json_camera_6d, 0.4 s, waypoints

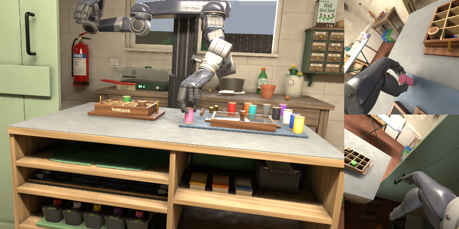R -392 -440 1355, -5 98 18, -36 15 -92, 96, tips 15 -12 123, 21 106 124, 4 106 125, -13 107 122, -28 104 102. L 60 -20 972, -5 98 18, 78 -8 62, 25, tips 15 -26 124, 23 -66 125, 6 -66 126, -10 -40 59, -21 -40 54. Base. Camera 1115, 5 -98 -18
{"right": {"position": [-0.392, -0.440, 1.355], "rotation": [0.931, 0.109, -0.349, -0.363, 0.155, -0.919], "gripper": 0.096, "thumb": [0.015, -0.012, 0.123], "index": [0.021, 0.106, 0.124], "middle": [0.004, 0.106, 0.125], "ring": [-0.013, 0.107, 0.122], "little": [-0.028, 0.104, 0.102]}, "left": {"position": [0.060, -0.020, 0.972], "rotation": [-0.619, -0.172, 0.767, 0.784, -0.077, 0.616], "gripper": 0.025, "thumb": [0.015, -0.026, 0.124], "index": [0.023, -0.066, 0.125], "middle": [0.006, -0.066, 0.126], "ring": [-0.010, -0.040, 0.059], "little": [-0.021, -0.040, 0.054]}, "base": [0.000, 0.000, 0.000]}

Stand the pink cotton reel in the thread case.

{"right": {"position": [-0.392, -0.440, 1.355], "rotation": [0.931, 0.110, -0.349, -0.363, 0.156, -0.919], "gripper": 0.096, "thumb": [0.015, -0.012, 0.123], "index": [0.021, 0.106, 0.124], "middle": [0.004, 0.106, 0.125], "ring": [-0.013, 0.107, 0.122], "little": [-0.028, 0.104, 0.102]}, "left": {"position": [0.061, -0.073, 0.963], "rotation": [-0.619, -0.172, 0.767, 0.784, -0.077, 0.616], "gripper": 0.010, "thumb": [0.016, -0.037, 0.122], "index": [0.023, -0.062, 0.124], "middle": [0.006, -0.060, 0.123], "ring": [-0.010, -0.042, 0.057], "little": [-0.021, -0.041, 0.051]}, "base": [0.000, 0.000, 0.000]}
